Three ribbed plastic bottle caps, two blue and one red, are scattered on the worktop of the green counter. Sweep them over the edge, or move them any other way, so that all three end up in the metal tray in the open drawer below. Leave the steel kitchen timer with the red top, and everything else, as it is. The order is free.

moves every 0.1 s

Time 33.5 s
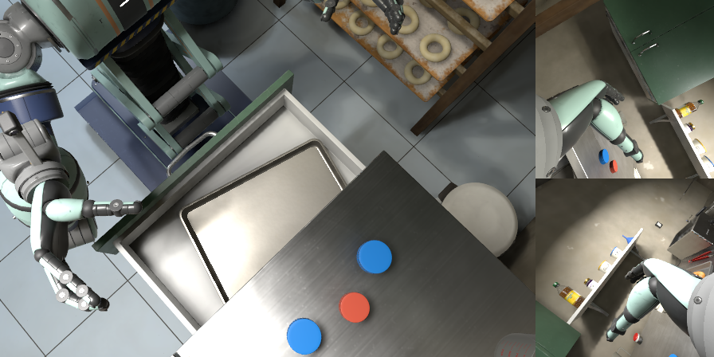C578 R447639255595487472470484406096t515488623i521606624m504606625r487607622e394728276 L534672351494484401400500506096t515512623i521394624m504394625r487393622e521755431

R499499501 L499499501
R499497501 L499497501
R499491501e501497502 L499491501e498494498
R499483501e500489502 L499483501e497486498
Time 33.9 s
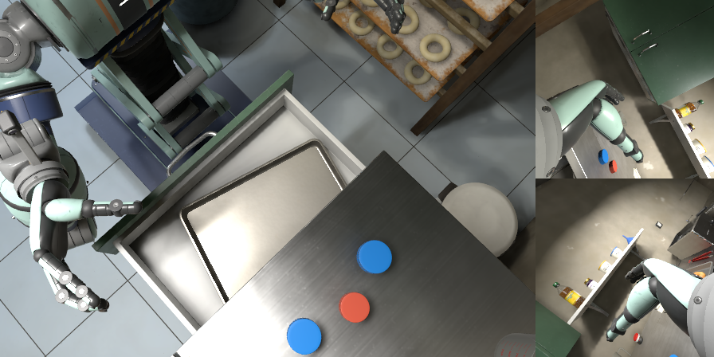C578 R448637255595488472470484406096t515488623i521606624m504606625r487607622e394727276 L534670351494484401400500506096t515512623i521394624m504394625r487393622e521754431

R498475502e501481502 L499475502e498479497
R498472502e503478501 L498472502e501476495
R498472502e503478501 L499472501e502476495
R499476501e502482502 L499476501e499479497
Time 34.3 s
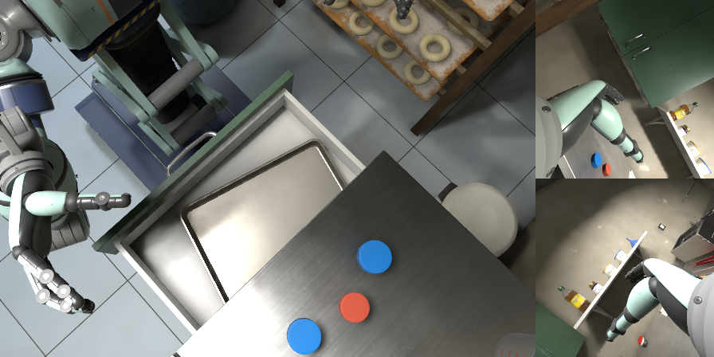C578 R447626255595488472470484406096t515488623i521606624m504606625r487607622e394716276 L534659351494484401400500506096t515512623i521394624m504394625r487393622e522743430

R499478501e501485502 L499478501e497482498
R499478501e501484503 L499478502e497481498
R498478502e501484502 L499478502e497482498
R499478501e501484502 L499478502e498481498
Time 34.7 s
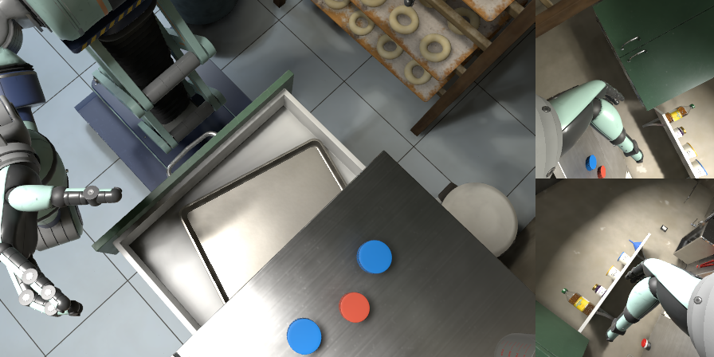C578 R447617255595488472470484406096t515488623i521606624m504606625r487607622e394707276 L534650351494484401400500506096t515512623i521394624m504394625r487393622e522734430

R499481501e500487503 L499481501e496484499
R499487501e499493504 L499487501e493490501
hold
hold
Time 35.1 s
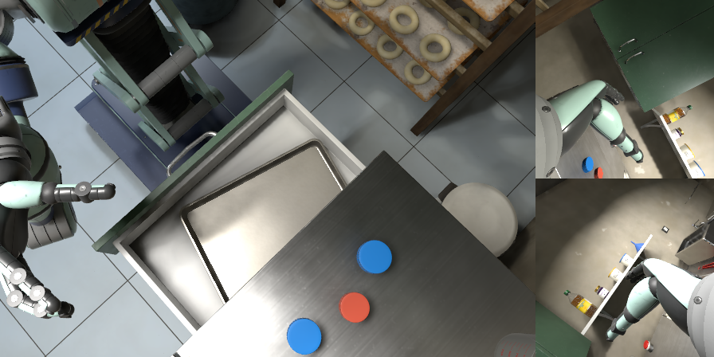C578 R447613255595488472470484406096t515488623i521606624m504606625r487607622e394702276 L534646351494484401400500506096t515512623i521394624m504394625r487393622e520729431

hold
hold
hold
R501505500500500502500t500503501i500497501m500497500r500497500
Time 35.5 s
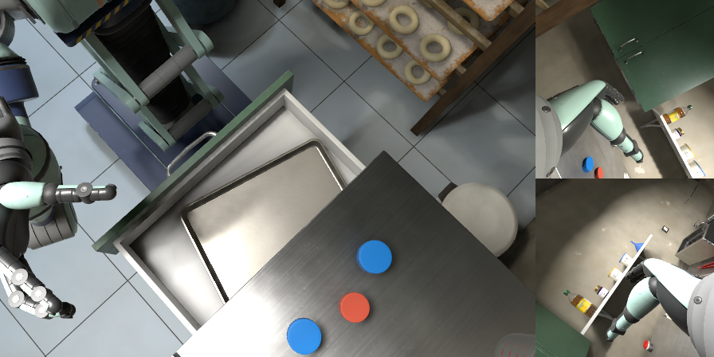C578 R448613255595488472470484406096t515488623i521606624m504606625r487607622e394702276 L534646351494484401400500506096t515512623i521394624m504394625r487393622e521729431

R506513497500499505500i500498501m500499500r500495500
R512525493501498508500t500515504i500492503m500495501
R517536489502497512500t500502501i500498501m500498500r500499500
R521543487502497514500t500507502i500497501m500497500r500499500e486522506
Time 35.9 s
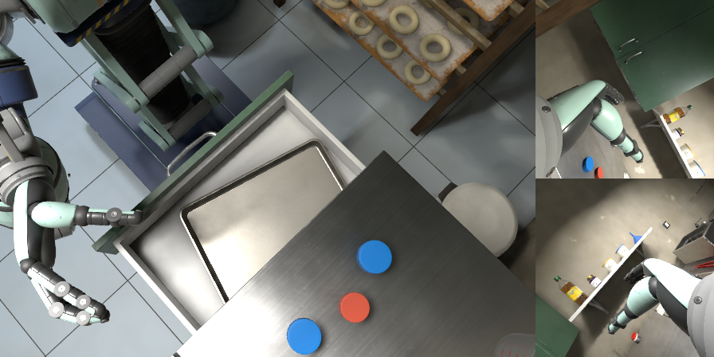C578 R454626251597501475475482405090t515496625i521600626m504602626r488602622e391707278 L534646351494484401400500506096t515512623i521394624m504394625r487393622e521729431

R522545486501497515500t500515502i500492502m500495500e486521506
R523547487501497515500t500498500i500501500m500501500e488517506
R524547486502497516500t500503500i500497500m500498500
R524547486502497516500t500488497i500506498m500502499
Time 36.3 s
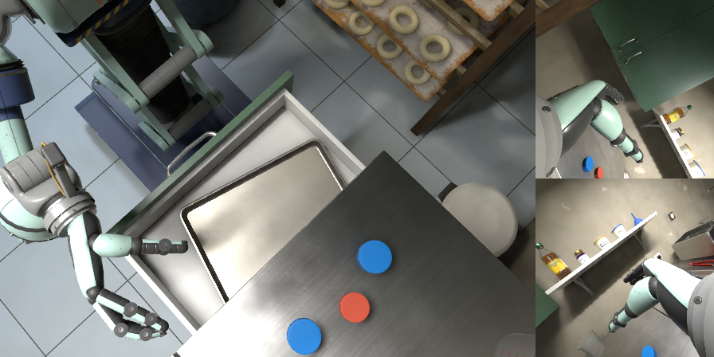C578 R464646245595523479484480403084t515500626i521596627m504600626r488601622e385714280 L534646351494484401400500506096t515512623i521394624m504394625r487393622e521729431

R523546486502497515500t500493498r500501500
R524547486502497515500m500501500
R524548486502497516500e501503502
R524546487502497516500e503501501
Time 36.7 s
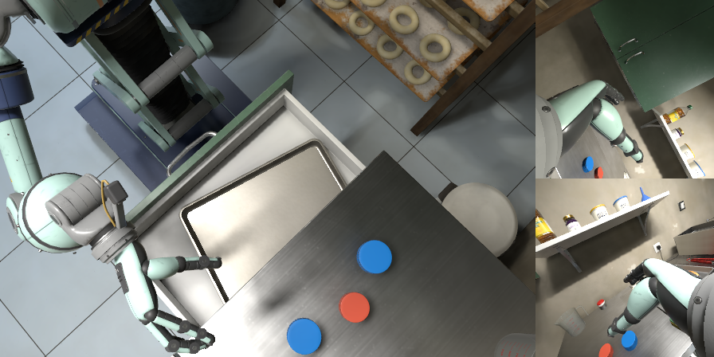C578 R474667239588545484492480402091t515493624i521597627m504601625r488602622e383717281 L534646351494484401400500506096t515512623i521394624m504394625r487393622e521729431

R524546486502497515500e507500501
R525547487501497515500
R524546487501497515500
R525547486502497516500
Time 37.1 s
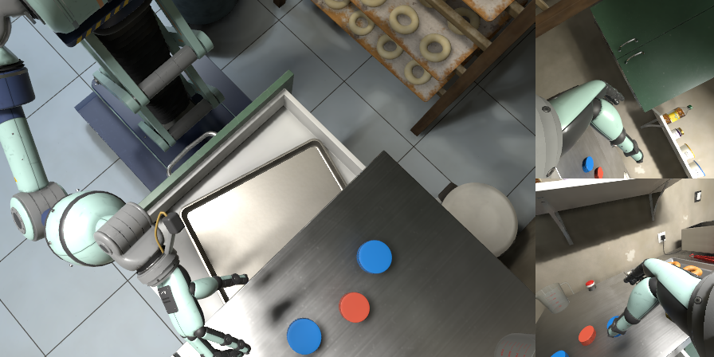C578 R484688232577563489501482402092t515493624i521597627m504601625r488602622e385717282 L534646351494484401400500506096t515512623i521394624m504394625r487393622e521729431

R526547485502497516500
R526546486501497515500
R527545486501497515500
R527543486502497515500
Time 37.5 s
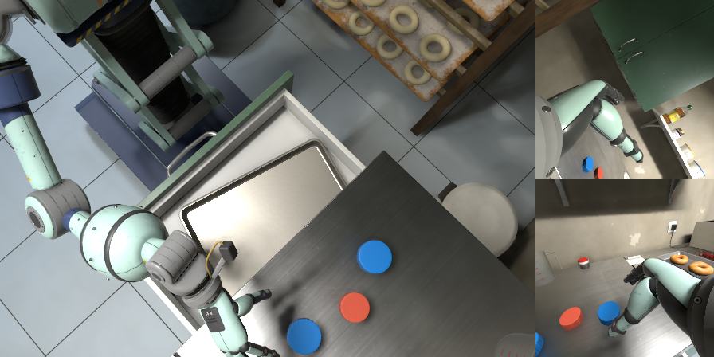C578 R495709225561579494509486401092t515493624i521597627m504601625r488602622e393715282 L534646351494484401400500506096t515512623i521394624m504394625r487393622e521729431

R527540486501497514500
R522534488501498512500
R518527491501499509500
R512517494500499505500
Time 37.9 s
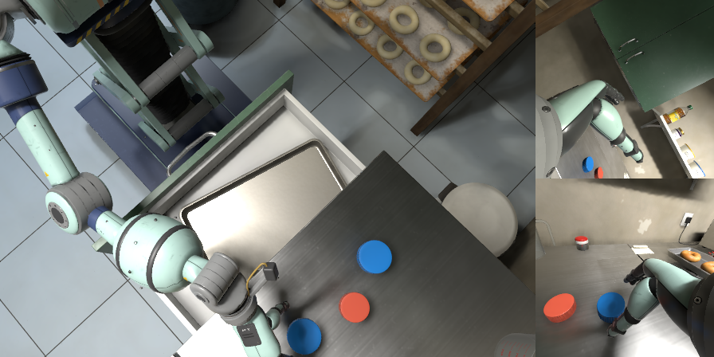C578 R504723220548588498514490402092t515493624i521597627m504601625r488602622e405710284 L534646351494484401400500506096t515512623i521394624m504394625r487393622e521729431

R507511497
R502504499
hold
hold
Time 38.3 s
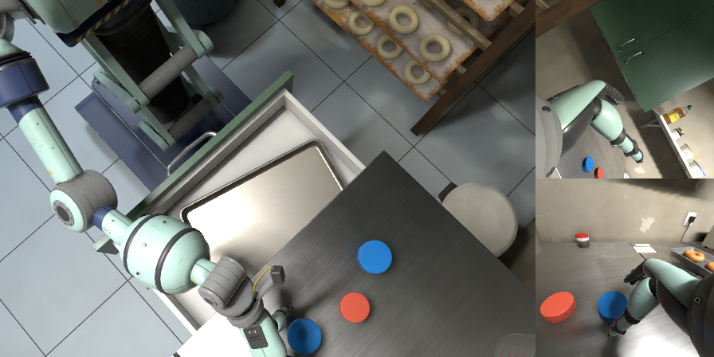C578 R506725219547588497515489402092t515493624i521597627m504601625r488602622e408709285 L534646351494484401400500506096t515512623i521394624m504394625r487393622e521729431

hold
hold
hold
hold
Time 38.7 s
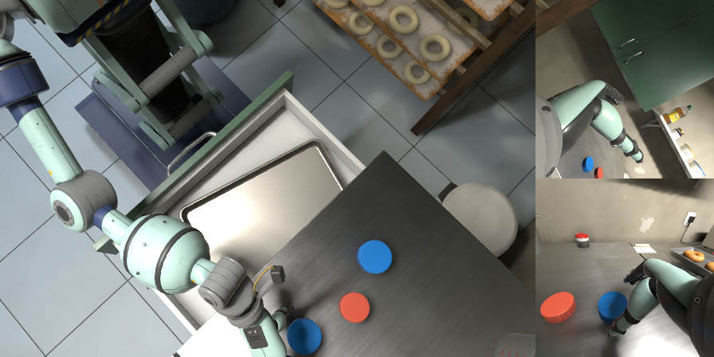C578 R506725219547588497514489402092t515493624i521597627m504601625r488602622e408709285 L534646351494484401400500506096t515512623i521394624m504394625r487393622e521729431

R498497502
hold
hold
hold
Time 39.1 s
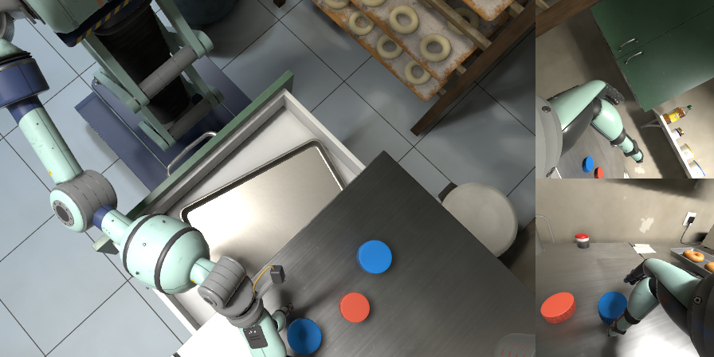C578 R506725219547588497514489402092t515493624i521597627m504601625r488602622e408709285 L534646351494484401400500506096t515512623i521394624m504394625r487393622e521729431

R503506501t500503500i500505498m500498500r500498500
R508513500500501500500t500506500i500502499m500495500r500495500
R511520501t500509500i500498499m500492500r500492500
R511521502500500500500t500510500i500495499m500490500r500490500
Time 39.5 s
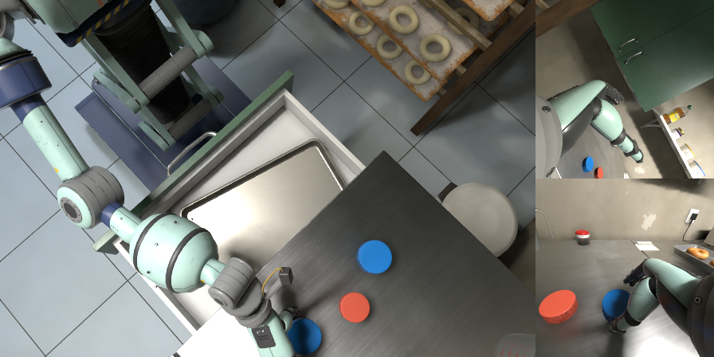C578 R510731218547588497514490401079t515500624i521593628m504595625r488596622e411709287 L534646351494484401400500506096t515512623i521394624m504394625r487393622e521729431

R508518502t500511500m500489500r500489500
R505512502t500505500m500495500r500495500
R501505502t500505500i500497498m500495500r500495500
Ri500494499m500496500r500496500
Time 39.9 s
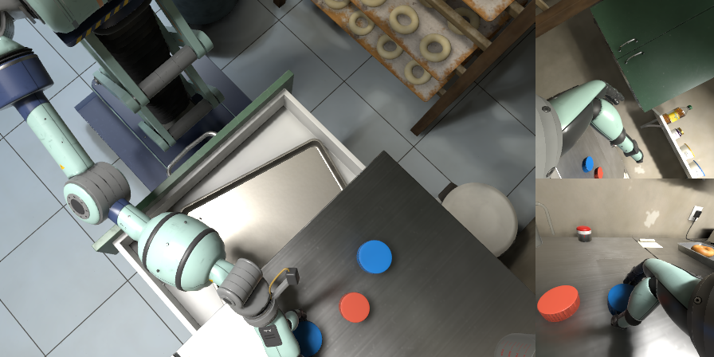C578 R512735218547588497514489402066t515508624i521589625m504587625r488588621e414709288 L534646351494484401400500506096t515512623i521394624m504394625r487393622e521729431

Rt500503500i500501500m500499500
Rt500509500i500500501m500497500
R498501503t500515499i500497501m500496499
R496495505t500515499m500495499e507490499
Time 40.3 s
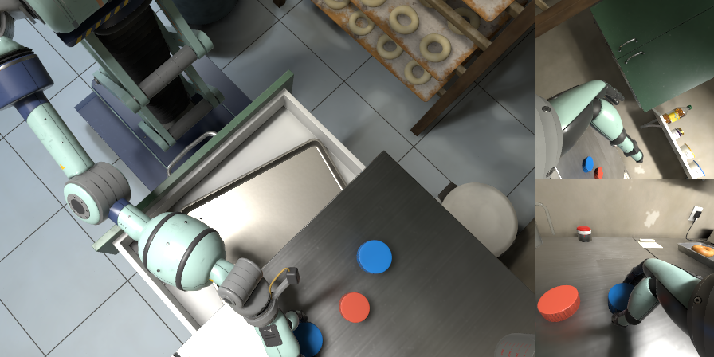C578 R512735218547588497514489402061t515512624i521588626m504587625r488587621e414709288 L534646351494484401400500506096t515512623i521394624m504394625r487393622e521729431

R493487509t500513499i500494500m500492499r500496500
R485478517501500501500m500490499r500496500
R477476528502499502500i500494500
R469482538503499502500t500512499m500490499
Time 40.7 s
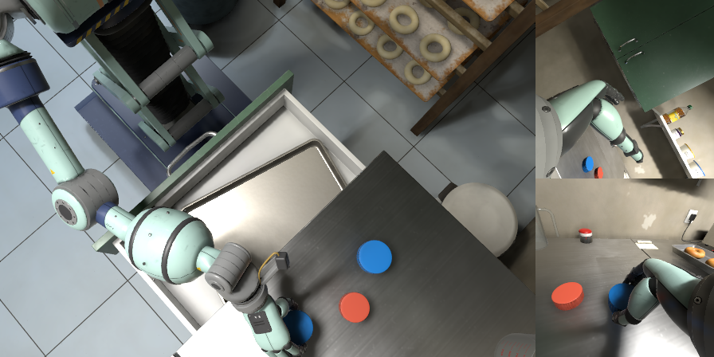C578 R506727227545589498515491402058t515513624i521586626m504585625r488582621e407711286 L534646351494484401400500506096t515512623i521394624m504394625r487393622e521729431

R465491543503499502500t500511499i500497500m501493499
R463497545503499503500t499508499i500499499m501495499e474518500
R463497546503499503500t499506500e475515500
R463497546503498503500t499504500i500501500m500496500
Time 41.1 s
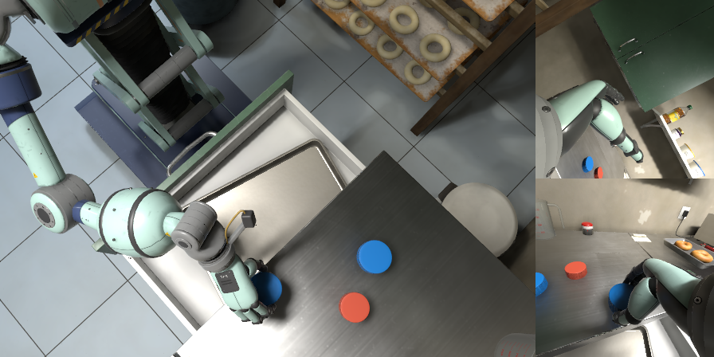C578 R491726245543590502516494401058t515513624i521586625m504585625r488582621e393720286 L534646351494484401400500506096t515512623i521394624m504394625r487393622e521729431

R462497546503498503500t500502500i500502500
R462497546503498504500t500501500m500497500
R462498546503499504500
R463501546503499504500t500501500i500501500e482509504
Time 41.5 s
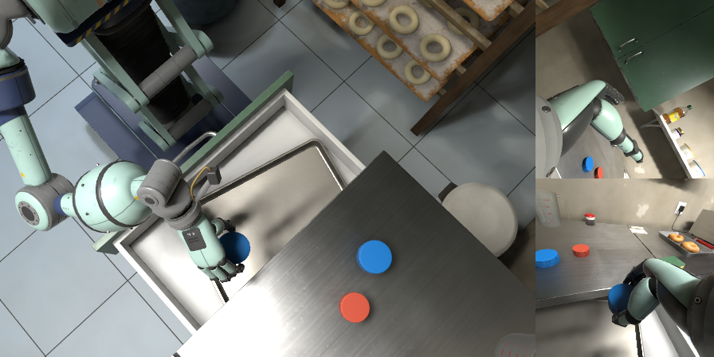C578 R476726264539592505518498402060t515511625i521588625m504585626r488582621e383727287 L534646351494484401400500506096t515512623i521394624m504394625r487393622e521729431

R464506544503499503500t500504499i500499500m500495499e481510505
R469521538503498503500t500507499i500498500e479514510
R476537530503499503500t500510499i500496500m500494499e476519515
R485550518t500508500i500498501m500495500e476519517
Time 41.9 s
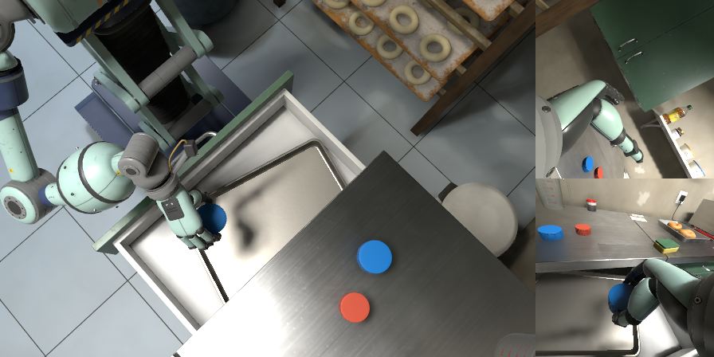C578 R464736279535593509519502402059t515512624i521586625m504585625r488582621e372733292 L534646351494484401400500506096t515512623i521394624m504394625r487393622e521729431

R493554508t500506500i500499500r500498500e479517517
R498556503t500504500m500495500e483515517
R499553502t500503500i501500500e487513516
R498546502t500503500i500501500m500496499
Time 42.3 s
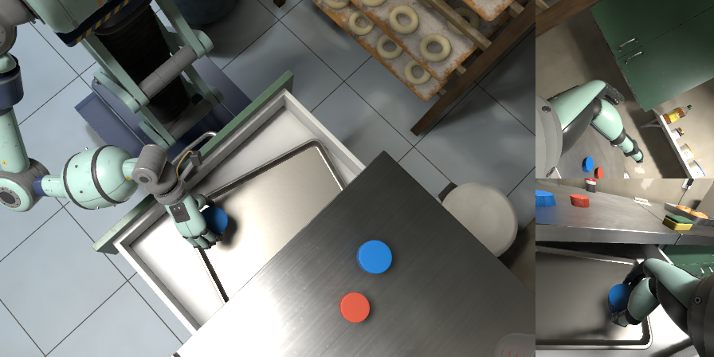C578 R464759279535593510519503402059t515512624i521587626m504585626r488580621e362739299 L534646351494484401400500506096t515512623i521394624m504394625r487393622e521729431

R498536501t500502500
R499526501i500501500
R499516501t500504500m500496500
R499507501500500500500t500507500i500499500m500495500
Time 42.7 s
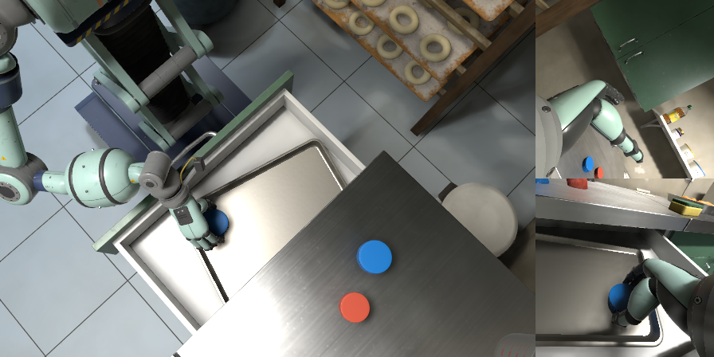C578 R464769279535593509519503402060t515511625i521587626m504584625r488580621e359742303 L534646351494484401400500506096t515512623i521394624m504394625r487393622e521729431

Rt500509499i500497500
Rt500510499
Rt499509499
Rt499505500i500499500m500497500
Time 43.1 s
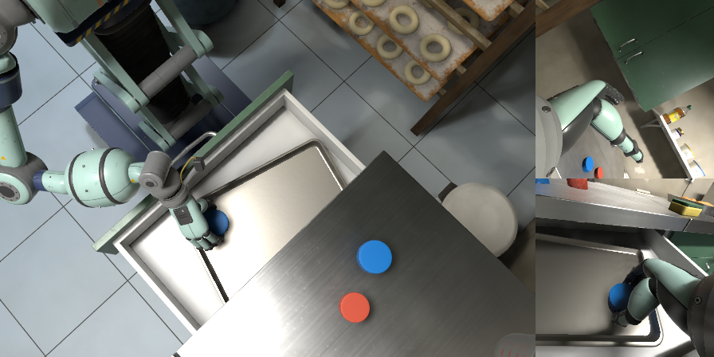C578 R464769279535593509519503402058t515512624i521586626m504585626r488580621e359742303 L534646351494484401400500506096t515512623i521394624m504394625r487393622e521729431

Rt500501500i499500500m500499500
Rt500499500i500501500m500501500
R500500501r500501500
Rt500499500i500502500m500501500r500502500
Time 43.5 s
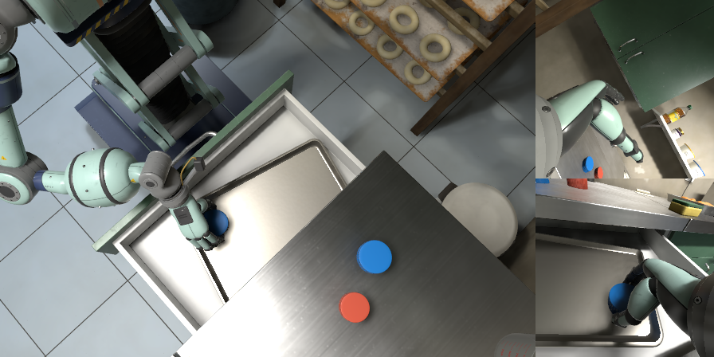C578 R464769279535593509519503402061t515510624i521586626m504586626r488580621e359742303 L534646351494484401400500506096t515512623i521394624m504394625r487393622e521729431

Rt500499500i500502500m500501500r500503500
Rt500497500i500504500m500503500r500505500
Rt500491500i500507500m500507500r500511500
Rt500489500i500509500m500510500r499516500
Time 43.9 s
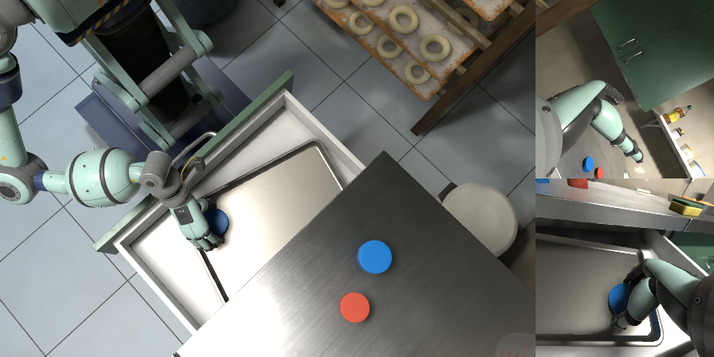C578 R464769280535593509519503402072t515505625i521592626m504591626r489586621e359742303 L534646351494484401400500506096t515512623i521394624m504394625r487393622e521729431

Rt500488500i500510500m500510500r499521500
Rt500490500i500509500m500509500r499518499
Rr499515498
Ri500501500r499510498
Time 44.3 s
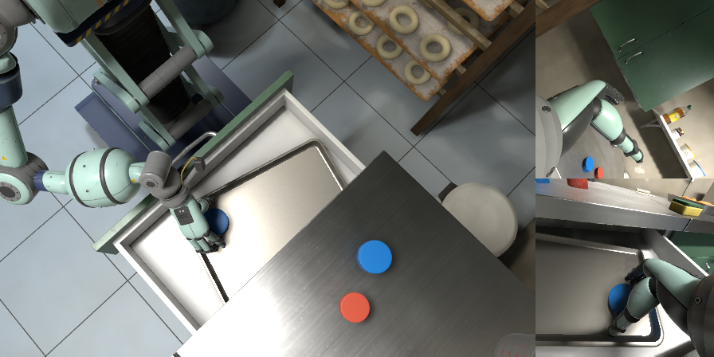C578 R464769280535593509519503402094t515493624i521602626m504600626r487608620e359742303 L534646351494484401400500506096t515512623i521394624m504394625r487393622e521729431

Ri500499500r500500501
R499499501r500494502
R499496500m500501499r500492502
R499490500r500495501
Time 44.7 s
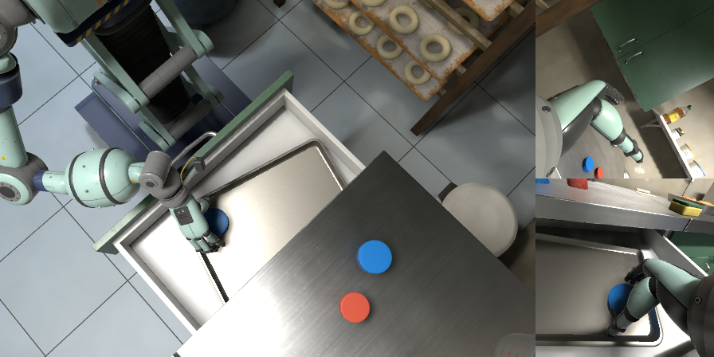C578 R464768279534593510519503402094t515492624i521601625m504601625r487604621e359742303 L534646351494484401400500506096t515512623i521394624m504394625r487393622e521729431

R499480500r500497500
R499467501
R500457501e517489484
R500449501499500499500
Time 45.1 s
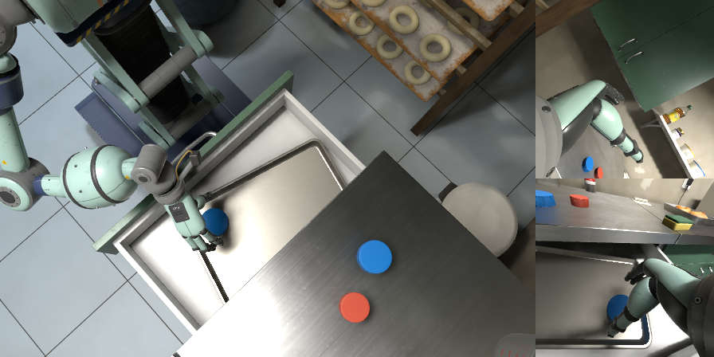C578 R464754279535593509519503402094t515493624i521601625m504602625r487602621e362739299 L534646351494484401400500506096t515512623i521394624m504394625r487393622e521729431

R499446500
R500445501499500498500
R504447500499501497500
R514450497498501497500e536483484
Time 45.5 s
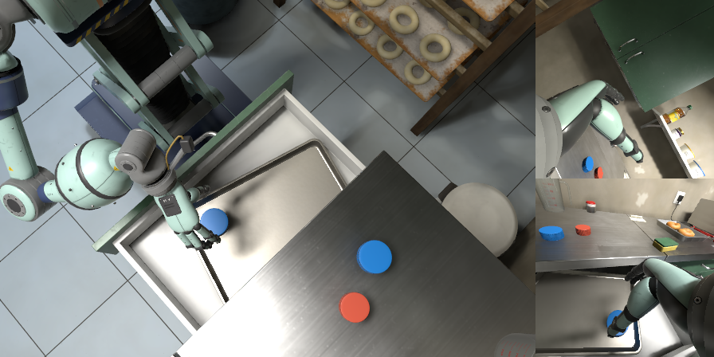C578 R465732279538592507518500402094t515492624i521601625m504602625r487602621e370734293 L534646351494484401400500506096t515512623i521394624m504394625r487393622e521729431

R526458494498501497500
R539472491498501497500
R547484489499501497500
R550495488498501497500
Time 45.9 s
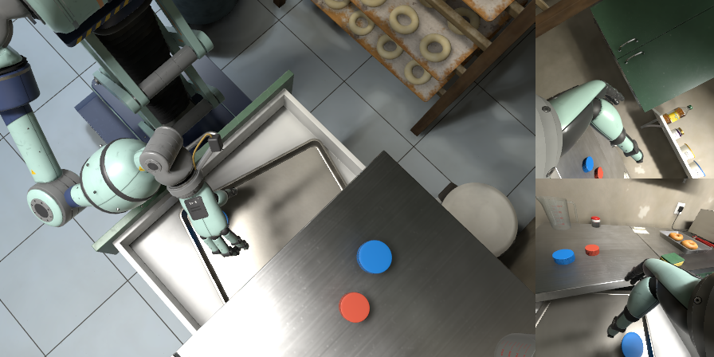C578 R482722274542591505517498401094t515493624i521601625m504602625r487602621e388728290 L534646351494484401400500506096t515512623i521394624m504394625r487393622e521729431

R551500487498501497500
R552503488498501497500
R552503488498501496500e538486507
R551503488497501496500
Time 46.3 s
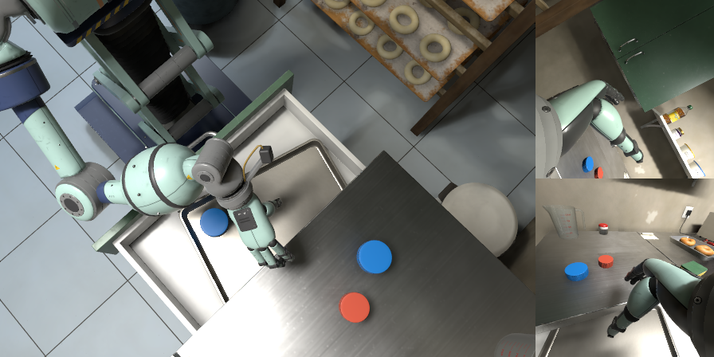C578 R504723268545589502515495401094t515493624i521601625m504602625r487602621e403724292 L534646351494484401400500506096t515512623i521394624m504394625r487393622e521729431

R551503487497501496500
R551503487498501496500
R550503488498501496500
R548503489497501496500
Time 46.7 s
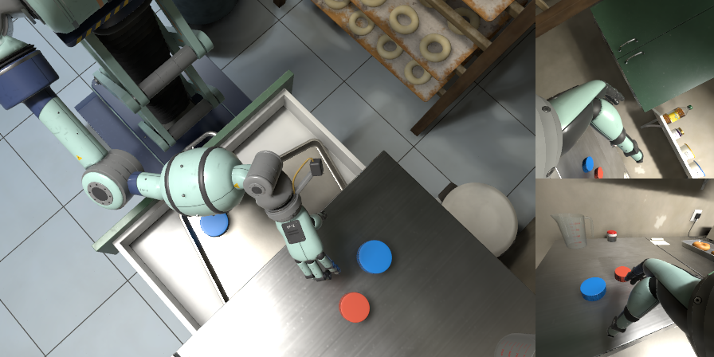C578 R525723263549587500514492401094t515493624i521601625m504602625r487602621e418717296 L534646351494484401400500506096t515512623i521394624m504394625r487393622e521729431

R543504490
R536503491498501498500
R527502494e527468510
R517501496e520472506
